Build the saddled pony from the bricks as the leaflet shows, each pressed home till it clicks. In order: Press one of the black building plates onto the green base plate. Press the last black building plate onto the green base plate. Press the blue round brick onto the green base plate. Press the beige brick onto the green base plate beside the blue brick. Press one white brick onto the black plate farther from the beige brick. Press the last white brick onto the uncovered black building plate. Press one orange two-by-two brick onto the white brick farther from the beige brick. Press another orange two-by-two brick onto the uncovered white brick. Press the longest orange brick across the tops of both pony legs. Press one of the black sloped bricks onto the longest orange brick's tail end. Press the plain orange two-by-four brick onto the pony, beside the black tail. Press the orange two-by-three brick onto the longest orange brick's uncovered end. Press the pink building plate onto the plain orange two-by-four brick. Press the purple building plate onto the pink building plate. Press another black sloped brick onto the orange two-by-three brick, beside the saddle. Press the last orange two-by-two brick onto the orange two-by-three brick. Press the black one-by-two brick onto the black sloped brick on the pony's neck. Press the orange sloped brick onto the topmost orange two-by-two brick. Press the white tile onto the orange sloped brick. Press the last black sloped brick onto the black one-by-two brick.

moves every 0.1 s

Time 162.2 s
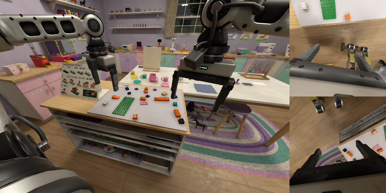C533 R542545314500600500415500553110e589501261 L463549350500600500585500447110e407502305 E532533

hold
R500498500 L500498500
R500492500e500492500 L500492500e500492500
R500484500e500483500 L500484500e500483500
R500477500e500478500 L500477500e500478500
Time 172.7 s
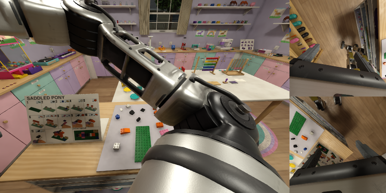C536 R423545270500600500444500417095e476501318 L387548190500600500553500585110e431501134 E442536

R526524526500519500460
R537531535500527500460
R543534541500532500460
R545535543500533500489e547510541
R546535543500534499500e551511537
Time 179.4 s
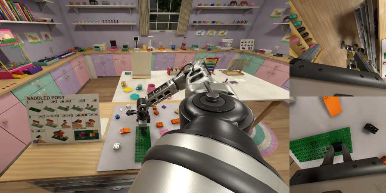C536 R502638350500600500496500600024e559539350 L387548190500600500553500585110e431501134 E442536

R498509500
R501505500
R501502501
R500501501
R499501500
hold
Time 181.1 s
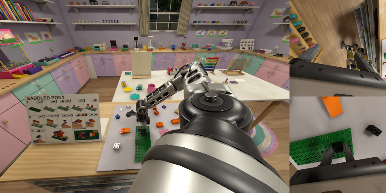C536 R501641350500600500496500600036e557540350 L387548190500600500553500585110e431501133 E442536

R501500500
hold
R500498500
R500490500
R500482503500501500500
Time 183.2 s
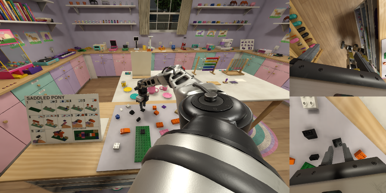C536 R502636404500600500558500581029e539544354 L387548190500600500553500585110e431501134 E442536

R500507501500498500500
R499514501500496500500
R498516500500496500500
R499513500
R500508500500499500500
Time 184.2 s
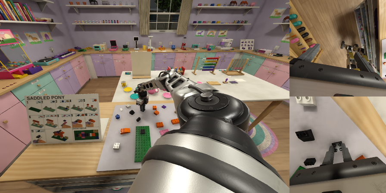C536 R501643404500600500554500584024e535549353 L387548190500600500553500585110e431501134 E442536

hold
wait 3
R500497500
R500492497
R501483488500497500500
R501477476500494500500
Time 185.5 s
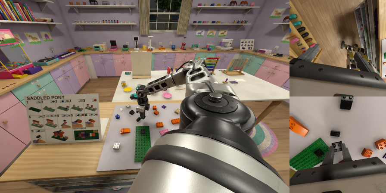C536 R502632370500600501530499595024e558538350 L387548190500600500553500585110e431501134 E442536

R501500436499486500500
R501501436499486500500
R501502437499486500500
R501506440499486500500
R501511445499487500500e486504506
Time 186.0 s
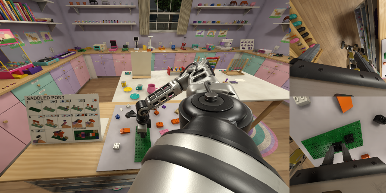C536 R503634336500600500504500600024e562538348 L387548190500600500553500585110e431501134 E442536

R501511458500491500500
R500508475500494500500
R501505487
hold
hold
hold
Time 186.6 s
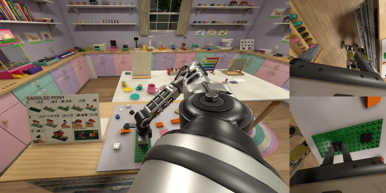C536 R503637326500600500496500600024e557540350 L387548190500600500553500585110e431501133 E442536

hold
R500506501
R500511501
R500509500
R501505500
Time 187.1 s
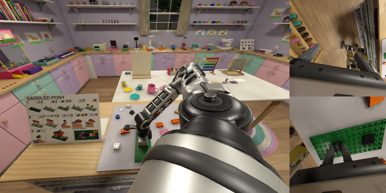C536 R503640326500600500496500600024e555541351 L387548190500600500553500585110e431501133 E442536

R500502500
R499501501
hold
R498501500
hold
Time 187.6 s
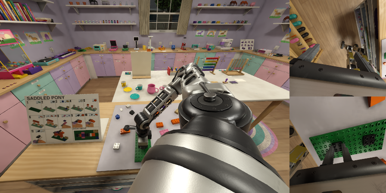C536 R503640327500600500496500600024e554542351 L387548190500600500553500585110e431501134 E442536

R499501499
R500506499
R500511500
R499510500
hold
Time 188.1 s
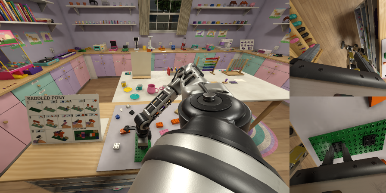C536 R502641327500600500496500600024e553542352 L387548190500600500553500585110e431501134 E442536

hold
R500504500
R500501500499500500512
R499500500
hold
hold
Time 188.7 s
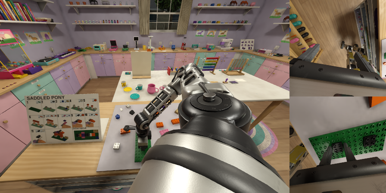C536 R502641326500600500496500600036e554542351 L387548190500600500553500585110e431501134 E442536

R500498500
R500490500
R500482503
R497481513500502500500
R492485525500505500493
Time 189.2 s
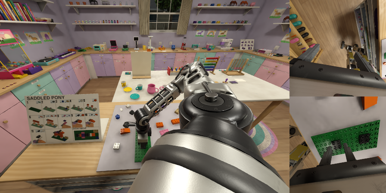C536 R502635329500600500497500600036e558540350 L387548190500600500553500585110e431501134 E442536

R485492541501508500500
R479498552500509500500
R474500555500510500500
R469500554500511500500e469499509
R463500550500512500500e461500509
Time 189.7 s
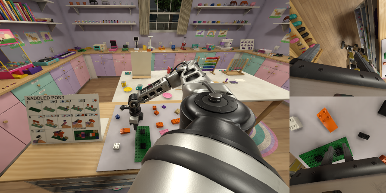C536 R490633356500600499515501599029e550539352 L387548190500600500553500585110e431501133 E442536

R459500547501512500500e457504507
R456501542501511500500e453509504
R453500538501511500500
R453502532501511500500
R454505528501510500500
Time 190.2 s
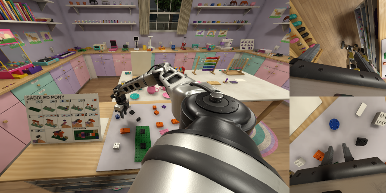C536 R465632378500600500536500593029e523543354 L387547190500600500553500585110e431501134 E442536

R463507520501507500500
R475508512501505500500
R488506506
R496503502
R500501501500500500500
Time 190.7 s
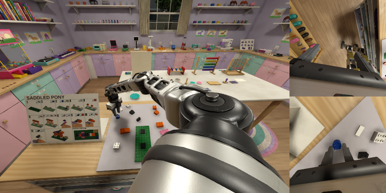C536 R452635384500600500544500590029e507549349 L387547190500600500553500585110e431501134 E442536

hold
hold
R500504498500504500500
R500508496500507500500
R499509497500505500500
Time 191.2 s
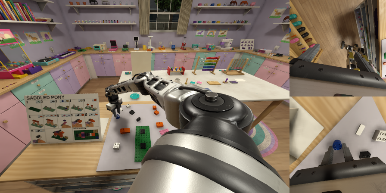C536 R452637384500600500549500587029e507550348 L387547190500600500553500585110e431501134 E442536

R499508499500502500500
R500505499500501500500
R500502500
hold
hold
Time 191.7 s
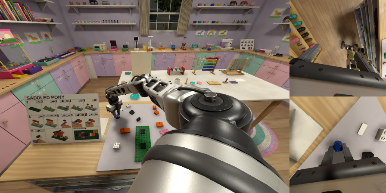C536 R452639383500600500551500586029e506552348 L387547190500600500553500585110e431501134 E442536

R500501500500500500471
hold
hold
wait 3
R501497500
R504492499
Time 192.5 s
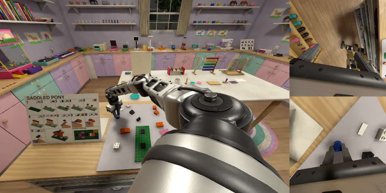C536 R452639383500600500551500586024e506551348 L387547190500600500553500585110e431501134 E442536

R516483497500498500500
R531477492500495500500
R546480484500493500500
R554486478500491500500
R555492472499490500500
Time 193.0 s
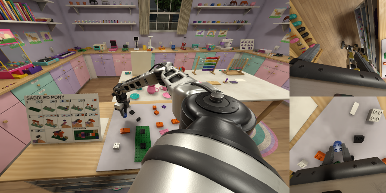C536 R471629377499600501542499591024e532540354 L387547190500600500553500585110e431501134 E442536

R552496466499489499500e556489496
R546499460499489499500e547492493
R540501456499489499500e541494491
R531501451500489500500
R522500447500489500500
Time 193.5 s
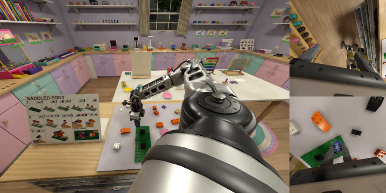C536 R495629354499600501522499598024e557537350 L387548190500600500553500585110e431501133 E442536

R514501442499489499500
R507502438499489499500
R500506436499489500500
R494510436499489500500e464513510
R492510448500492500500e458514509
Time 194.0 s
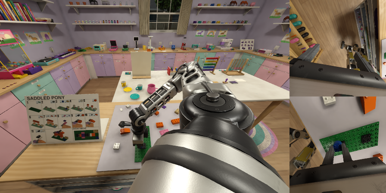C536 R497631320500600500500500600024e551541352 L387548190500600500553500585110e431501134 E442536

R492508465500495500500e467512506
R495505481e481507503
R499502494
hold
hold
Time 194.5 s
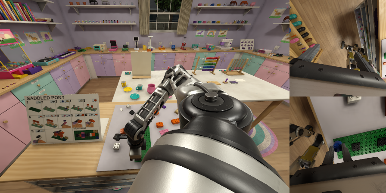C536 R495633310500600500496500600024e541544353 L387548190500600500553500585110e431501134 E442536

hold
R500506501
R500511501500499500500
R500509500
R500505500
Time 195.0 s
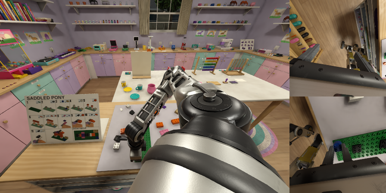C536 R495637310500600500495500600024e540546353 L387548190500600500553500585110e431501133 E442536

R500502501
hold
R499501501
R498501500
R499501500
R500502499
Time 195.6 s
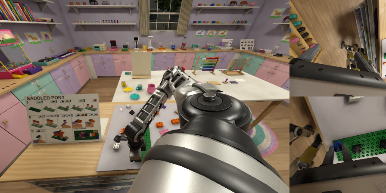C536 R495637310501600500495500600024e540546353 L387548190500600500553500585110e431501134 E442536

R500506500
R500511500
R500510500
hold
hold
hold
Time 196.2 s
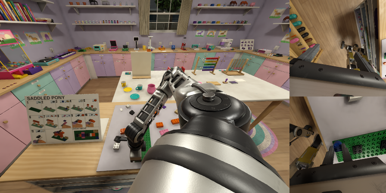C536 R495638310500600500495500600024e540546354 L387548190500600500553500585110e431501134 E442536

R500504500
R500501500500500500512
R500500500
hold
hold
R499498500
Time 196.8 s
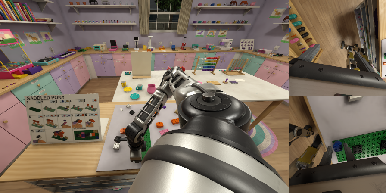C536 R495638310500600500495500600036e540546353 L387548190500600500553500585110e431501134 E442536

R499493500
R501487501
R506486506500499500500
R512489514500496500500
R523495526500494500500
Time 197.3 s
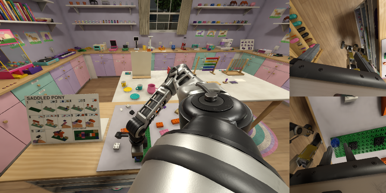C536 R498632313500600500493500600036e547543353 L387548190500600500553500585110e431501134 E442536

R532499536499492500500
R538500543500490500500
R541500546500489500493
R542500547500488500500
R542501547500488500500
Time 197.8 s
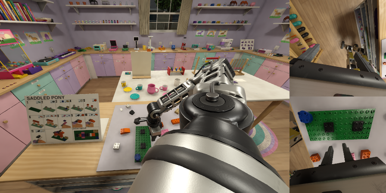C536 R516632334500600500477500597029e577534340 L387548190500600500553500585110e431501134 E442536

R541501547501488500500
R541500547501488500500
R541500546500489500500e513495487
R541500547500489500500e510498490
R541500547501488499500e505501495
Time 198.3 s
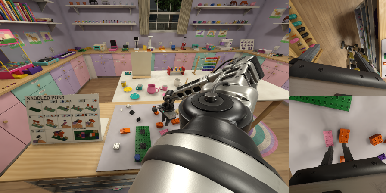C536 R542632363499600499455500589029e587530331 L387548190500600500553500585110e431501133 E442536

R541500546501488499500
R542501546500488500500
R541501546500488500500
R539505544500489500500
R536508540500490499500
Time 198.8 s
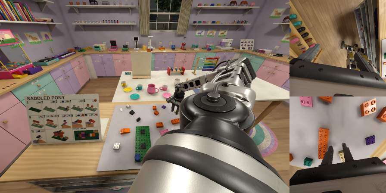C536 R565633388499600499437500578029e583533335 L387548190500600500553500585110e431501133 E442536

R527509531501493499500
R516507520501495500500
R508504509
hold
hold
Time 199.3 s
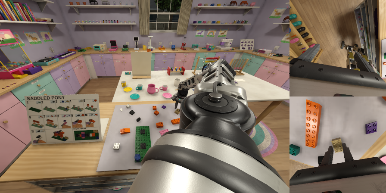C536 R573636397500600500431500573029e575536341 L387548190500600500553500585110e431501133 E442536

hold
R499505499500498500500
R498510498500497500500
R498509498500498499500
R500506499
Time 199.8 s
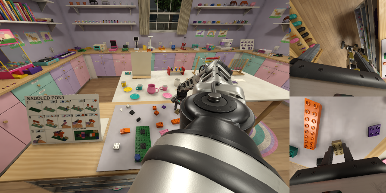C536 R572639396500600500429500571029e573536342 L387548190500600500553500585110e431501133 E442536

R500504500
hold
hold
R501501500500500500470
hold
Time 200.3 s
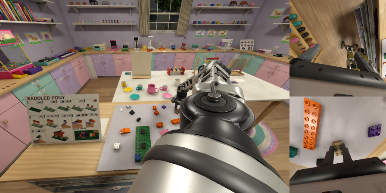C536 R573640397500600500429500571024e572537343 L387548190500600500553500585110e431501134 E442536

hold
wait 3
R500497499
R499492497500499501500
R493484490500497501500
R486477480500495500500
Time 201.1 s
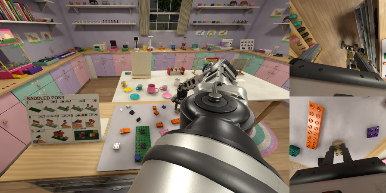C536 R571636394500600500428500569025e578535339 L387548190500600500553500585110e431501133 E442536

R477476468500491500500
R469481457500488500500
R465489452500487500500
R464496449500486500500
R463500448499485500500
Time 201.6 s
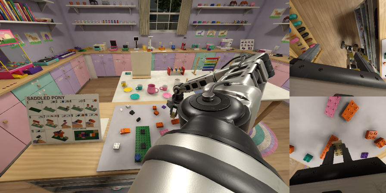C536 R557628374500600501416500554024e589526328 L387548190500600500553500585110e431501134 E442536

R463500448499486500500
R463500449499486501500e499498501
R463500449499486501500e496503505
R464501449499486500500e493506510
R465501448499486500500e486509516
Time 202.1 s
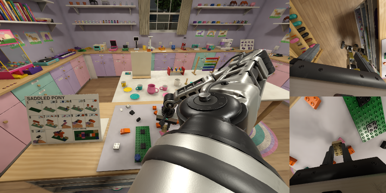C536 R534628343500600500404500526024e588526330 L387548190500600500553500585110e431501133 E442536

R464500449500486500500e480512522
R464500450500486500500e472518527
R466503452499487500500
R469505456499488500500
R478507468500491500500
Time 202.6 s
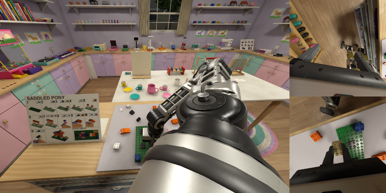C536 R517628318500600500400500503024e570536345 L387548190500600500553500585110e431501133 E442536

R486507481500495500500
R494504490
hold
R500500500
hold
hold
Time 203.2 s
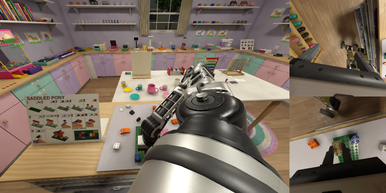C536 R511630311500600500400500496024e562541348 L387548190500600500553500585110e431501133 E442536

R500504500
R501509500
R501514500
R500515500
R500511500
